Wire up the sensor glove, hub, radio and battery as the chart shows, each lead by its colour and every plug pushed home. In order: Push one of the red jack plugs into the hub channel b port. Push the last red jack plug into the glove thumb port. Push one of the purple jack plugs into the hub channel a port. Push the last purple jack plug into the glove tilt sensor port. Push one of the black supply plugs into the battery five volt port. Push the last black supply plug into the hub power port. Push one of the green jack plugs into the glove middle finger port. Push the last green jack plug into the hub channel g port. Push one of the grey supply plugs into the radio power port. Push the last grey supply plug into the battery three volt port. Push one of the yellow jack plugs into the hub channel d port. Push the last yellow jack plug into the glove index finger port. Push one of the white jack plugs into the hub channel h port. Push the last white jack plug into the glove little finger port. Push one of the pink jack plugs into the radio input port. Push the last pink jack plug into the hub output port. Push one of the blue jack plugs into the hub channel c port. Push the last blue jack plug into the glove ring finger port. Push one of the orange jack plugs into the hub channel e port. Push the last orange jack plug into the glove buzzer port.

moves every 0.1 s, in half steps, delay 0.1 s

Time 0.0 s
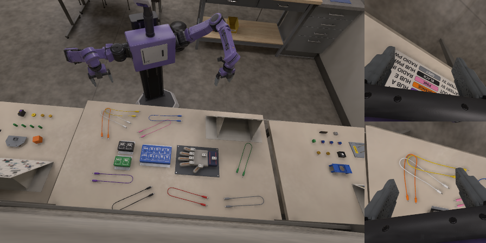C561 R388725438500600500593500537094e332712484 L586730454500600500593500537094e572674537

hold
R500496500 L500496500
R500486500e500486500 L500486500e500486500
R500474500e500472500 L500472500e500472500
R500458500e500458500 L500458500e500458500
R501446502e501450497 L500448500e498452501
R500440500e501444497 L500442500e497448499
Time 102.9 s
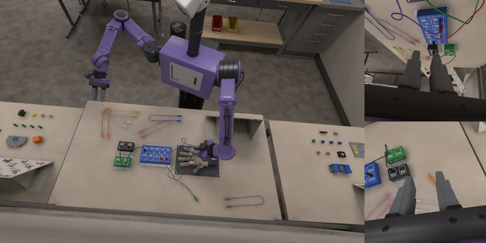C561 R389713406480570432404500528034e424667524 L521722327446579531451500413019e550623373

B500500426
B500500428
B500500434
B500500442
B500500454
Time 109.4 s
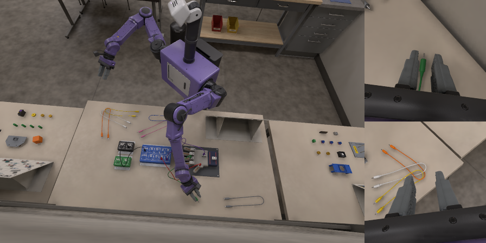C561 R381727451460570441417501556034e450681553 L542781271546570445423500436024e505677355

L499554498
L500534500
hold
L501502502
hold
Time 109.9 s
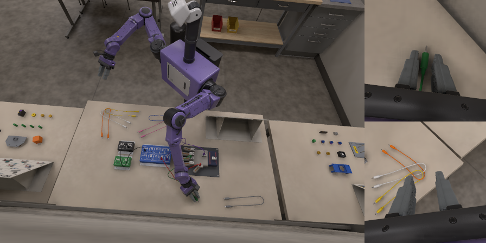C561 R381727452460570441417501556034e450681553 L542787271546570445424500436024e505684354

hold
L501502502500500500476
hold
hold
hold
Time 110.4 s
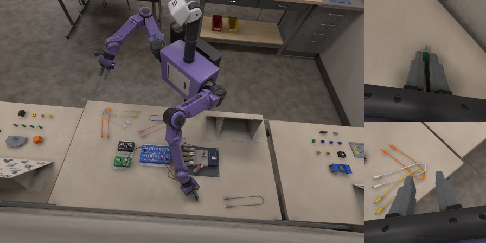C561 R381727452460570441417501556034e450681553 L542787272546570445423500436010e504684354

hold
hold
L501494497
L499482498
L488464499506500499500
L473454503512502497500
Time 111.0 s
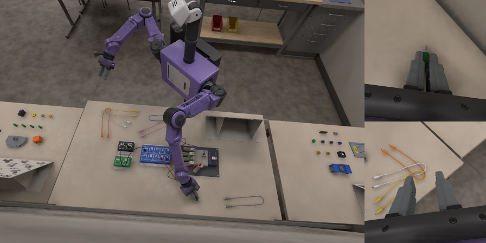C561 R381727451460570441417500556034e450681553 L541784271546570446423500436010e505681354

L442452507524504496500
L413460511534508493500
L382472512547512492500
L369480515554514493500
L368474523558516493500
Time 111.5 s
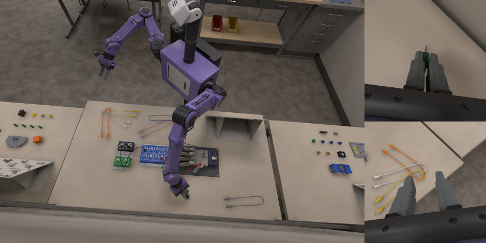C561 R381727451460570441417500556034e450681553 L521776274547580464420522444010e518669345

L378462531560518497500
L402438546559520500500
L428418559561520503500
L448404574560520506500
L457404590559520509500
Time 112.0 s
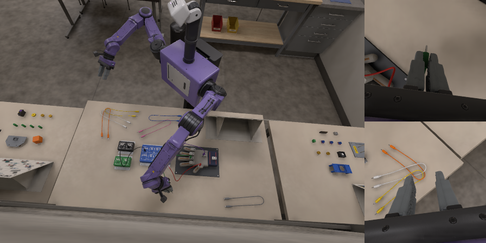C561 R381727451460570441417501556034e450681553 L499761285544590496413541473010e524669341

L459420604559520509500
L455440619558520511500
L449464630559520515500
L446482638557518518500
L445498641556518521500
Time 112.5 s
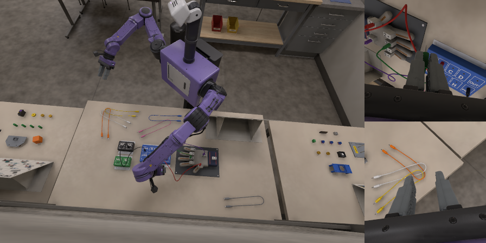C561 R381727451460570441417501556034e450681553 L488748312537588530407537506010e528663341

L447510636555518524500
L452528623554516526500
L460548601550514528500
L472570574542512525500
L480584548534508522500
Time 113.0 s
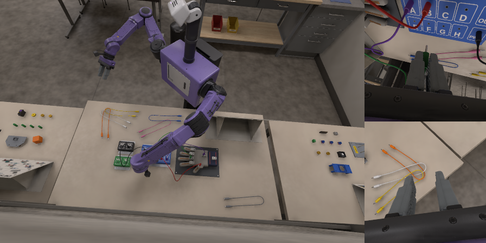C561 R381727451460570441417501556034e450681553 L478755337526577558405511528010e528670338

L488584527524506515500
L493576514516502510500
L499556507
L502536504
L501516502
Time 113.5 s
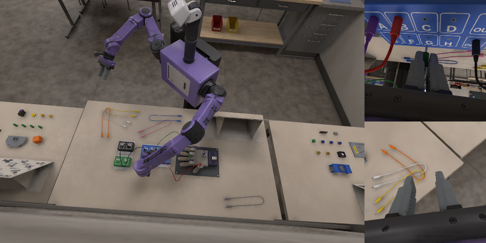C561 R381727451460570441417500556034e450681553 L477770341522571567405500531010e526683335

hold
hold
hold
hold
hold
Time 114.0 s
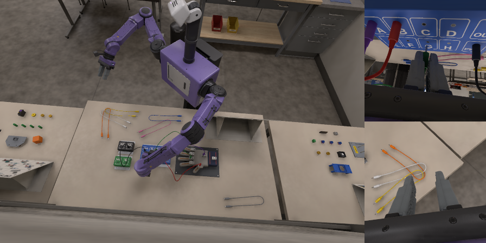C561 R381727451460570441417500556034e450681553 L477771341522572566405500531010e526683335

L500504500
L500508500
L501510502
L500508500
L500510500
L500510500
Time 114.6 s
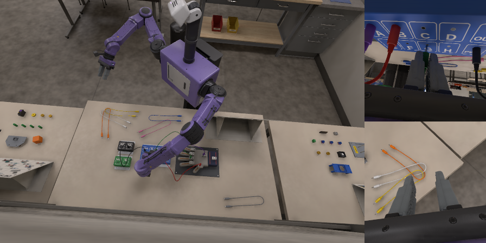C561 R381727451460570441417500556034e450681553 L477773341522571566405500531010e525685336

hold
hold
hold
L500512500
L500520500
L502526499
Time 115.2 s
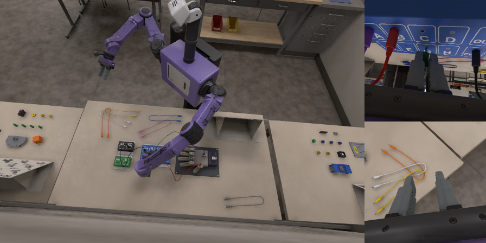C561 R381727452460570441417500556034e450681553 L476775341522571567405500531010e525686336

L502524499
R499500498 L502522499
hold
L500514500
hold
hold
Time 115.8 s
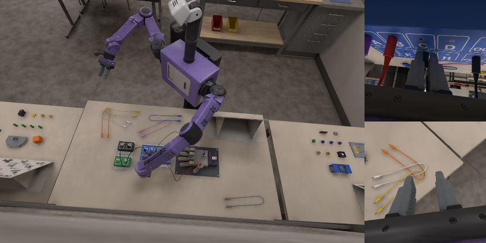C561 R382727452460570441417500556034e450681553 L477776341522571567405500531010e524688336

L502506499
L502498499
hold
L500496500
hold
hold
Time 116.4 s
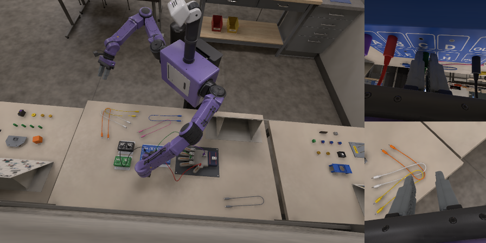C561 R381727451460570441417500556034e450681553 L477776341522572566405500531010e525687336

hold
L500498500
L500500500500500500510
L500500500500500500509
hold
hold
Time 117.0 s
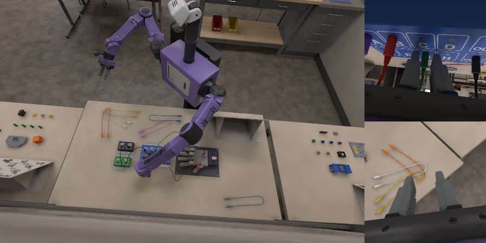C561 R381727451460570441417500556034e450681553 L476776341522572566405500531019e524687336

L501500497
L499494494
L497484488
L491468475
L488452464
L488438453499496498500
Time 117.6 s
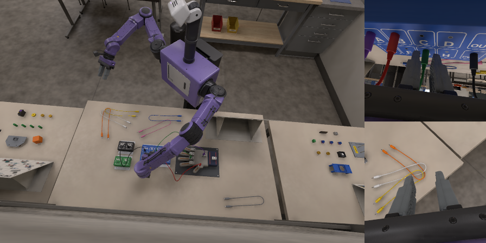C561 R381727451460570441417500556034e450681553 L476773338522572566405500531019e524686336

L491430451498492495506
L498424452493480490500
L510422458488470483506
L524424465485456476500
L535430471482444471504
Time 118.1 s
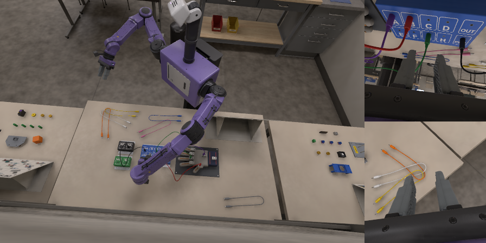C561 R381727451460570441417500556034e450681553 L475756328518574565402509517031e528677335

L549442473483436466500
L559454471482430464500e560422506
L567470470484428465500e561430510
L575482466485428467500
L580492464490426467500
